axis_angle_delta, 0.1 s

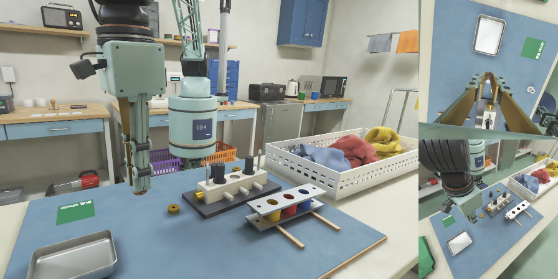R 817 -502 152, -2 2 -100, -100 -9 1, 18. Base. Camera 1240 -587 354, -83 47 -29, 49 87 3

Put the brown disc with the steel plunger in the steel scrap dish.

position: 1.3 -5.8 -1.5; rotation: -0.80 -0.60 -0.03 1.5; gripper: 1.4
base: 0.0 0.0 0.0
